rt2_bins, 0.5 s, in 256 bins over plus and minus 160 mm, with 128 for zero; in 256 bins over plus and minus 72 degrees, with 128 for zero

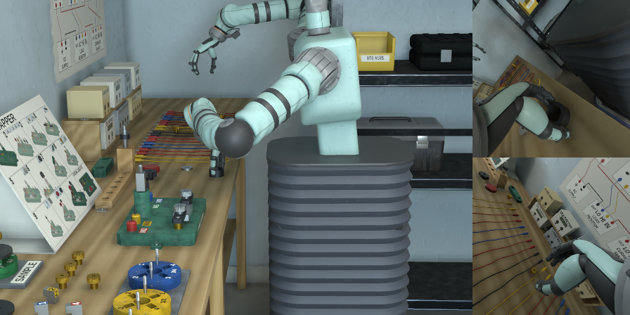R 403 -444 217, 0 0 -100, 94 35 0, 39, tips 13 14 104, 20 65 106, 5 65 106. L 321 85 19, 0 0 -100, 18 98 0, 54, tips 13 -6 105, 20 -72 106, 5 -72 105. Base. Camera 129 2209 617, 6 -96 -26, -100 -6 -1

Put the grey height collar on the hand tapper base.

0 128 128 128 128 128 128 131 128 128 128 128 128 128 128 128 128 128 128 124 128 128 128 98 128 125 128 128 131 128 128 132 128 128 128 128
